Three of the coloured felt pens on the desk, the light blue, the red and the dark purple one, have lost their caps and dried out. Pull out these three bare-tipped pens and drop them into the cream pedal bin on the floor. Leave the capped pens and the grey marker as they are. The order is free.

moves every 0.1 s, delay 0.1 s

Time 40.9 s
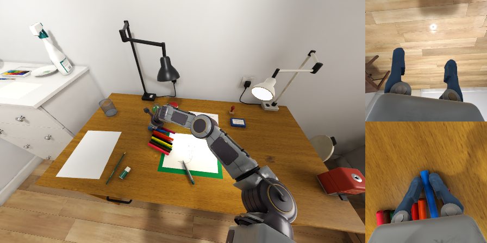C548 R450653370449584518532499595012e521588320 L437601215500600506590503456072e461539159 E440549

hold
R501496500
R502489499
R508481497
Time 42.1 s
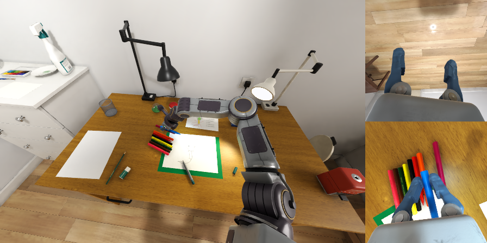C548 R475637358452584525545499589011e551573326 L437601215500600506590503456072e461539159 E440549

R542502479499506499500
R533503483499504499500
R524503488499503499500
R515502493
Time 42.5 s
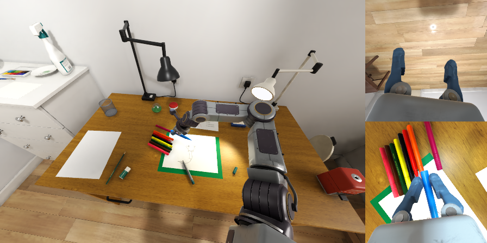C548 R489638350454585527551500586011e568578326 L437601215500600506590503456072e461539159 E440549

R508502497
R503501499
hold
hold
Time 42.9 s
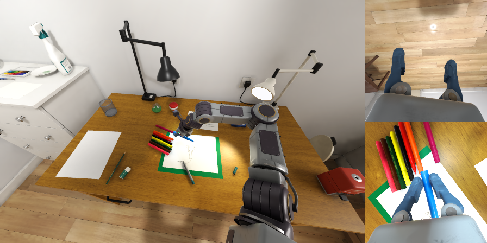C548 R492638349455585527552500585011e572581326 L437601215500600506590503456072e461539159 E440549

B499499500
B496498501
B492496502
B487494503
B483491504
